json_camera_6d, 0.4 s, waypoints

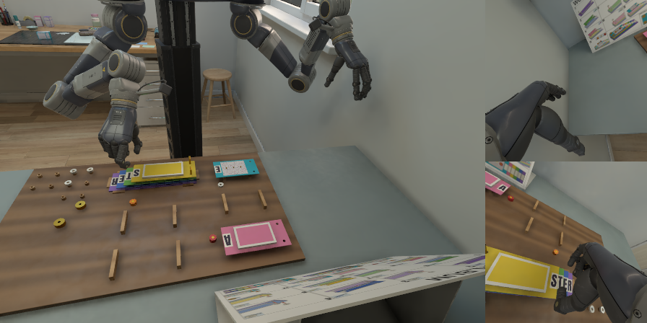R -291 -1 659, -5 79 61, -7 60 -79, 28, tips 16 15 108, 17 73 108, 6 44 75, -10 40 66, -21 39 59. L 309 -223 774, -5 80 59, -56 -52 65, 96, tips 15 12 123, 21 -106 124, 4 -106 125, -13 -107 122, -28 -104 102. Base. Camera 1311, 8 -78 -62
{"right": {"position": [-0.291, -0.001, 0.659], "rotation": [0.997, 0.079, -0.027, -0.069, 0.603, -0.795], "gripper": 0.028, "thumb": [0.016, 0.015, 0.108], "index": [0.017, 0.073, 0.108], "middle": [0.006, 0.044, 0.075], "ring": [-0.010, 0.040, 0.066], "little": [-0.021, 0.039, 0.059]}, "left": {"position": [0.309, -0.223, 0.774], "rotation": [-0.829, 0.297, -0.474, -0.557, -0.518, 0.650], "gripper": 0.096, "thumb": [0.015, 0.012, 0.123], "index": [0.021, -0.106, 0.124], "middle": [0.004, -0.106, 0.125], "ring": [-0.013, -0.107, 0.122], "little": [-0.028, -0.104, 0.102]}, "base": [0.000, 0.000, 0.000]}

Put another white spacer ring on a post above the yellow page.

{"right": {"position": [-0.380, 0.007, 0.642], "rotation": [0.921, 0.232, -0.314, -0.390, 0.542, -0.744], "gripper": 0.019, "thumb": [0.016, 0.022, 0.107], "index": [0.017, 0.066, 0.107], "middle": [0.006, 0.044, 0.074], "ring": [-0.011, 0.040, 0.066], "little": [-0.021, 0.039, 0.060]}, "left": {"position": [0.309, -0.223, 0.774], "rotation": [-0.829, 0.297, -0.474, -0.557, -0.518, 0.649], "gripper": 0.096, "thumb": [0.015, 0.012, 0.123], "index": [0.021, -0.106, 0.124], "middle": [0.004, -0.106, 0.125], "ring": [-0.013, -0.107, 0.122], "little": [-0.028, -0.104, 0.102]}, "base": [0.000, 0.000, 0.000]}
